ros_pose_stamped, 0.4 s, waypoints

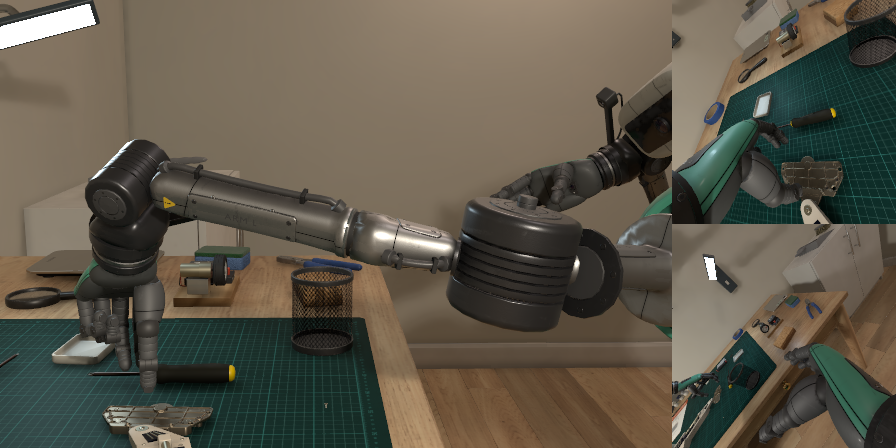R 467 51 912, 0 95 -32, 97 -8 -23, 96, tips 15 -12 123, 21 106 124, 4 106 125, -13 107 122, -28 104 102. L 563 643 797, -7 2 -100, -93 37 8, 64, tips 15 -9 124, 23 -86 126, 6 -89 125, -10 -41 66, -22 -39 59. Camera -75 1028 1080, 67 -72 -18, -73 -69 0
right_pose: {position: {x: 0.4670, y: 0.0507, z: 0.9122}, orientation: {x: -0.641, y: -0.498, z: -0.360, w: 0.460}}
right_gripper: {position: 0.0960}
right_thumb: {thumb_x: 0.0150, thumb_y: -0.0120, thumb_z: 0.1231}
right_index: {index_x: 0.0211, index_y: 0.1056, index_z: 0.1242}
right_middle: {middle_x: 0.0040, middle_y: 0.1063, middle_z: 0.1253}
right_ring: {ring_x: -0.0125, ring_y: 0.1067, ring_z: 0.1216}
right_little: {little_x: -0.0281, little_y: 0.1044, little_z: 0.1022}
left_pose: {position: {x: 0.5628, y: 0.6430, z: 0.7971}, orientation: {x: 0.561, y: -0.827, z: -0.030, w: 0.023}}
left_gripper: {position: 0.0638}
left_thumb: {thumb_x: 0.0154, thumb_y: -0.0088, thumb_z: 0.1244}
left_index: {index_x: 0.0234, index_y: -0.0862, index_z: 0.1257}
left_middle: {middle_x: 0.0064, middle_y: -0.0890, middle_z: 0.1253}
left_ring: {ring_x: -0.0097, ring_y: -0.0406, ring_z: 0.0659}
left_little: {little_x: -0.0217, little_y: -0.0394, little_z: 0.0594}

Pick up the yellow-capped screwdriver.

right_pose: {position: {x: 0.4671, y: 0.0507, z: 0.9123}, orientation: {x: -0.641, y: -0.498, z: -0.360, w: 0.460}}
left_pose: {position: {x: 0.5678, y: 0.6275, z: 0.8018}, orientation: {x: 0.735, y: -0.675, z: 0.014, w: 0.062}}
left_gripper: {position: 0.0428}
left_thumb: {thumb_x: 0.0147, thumb_y: -0.0184, thumb_z: 0.1244}
left_index: {index_x: 0.0234, index_y: -0.0740, index_z: 0.1258}
left_middle: {middle_x: 0.0064, middle_y: -0.0760, middle_z: 0.1253}
left_ring: {ring_x: -0.0097, ring_y: -0.0406, ring_z: 0.0661}
left_little: {little_x: -0.0215, little_y: -0.0393, little_z: 0.0590}
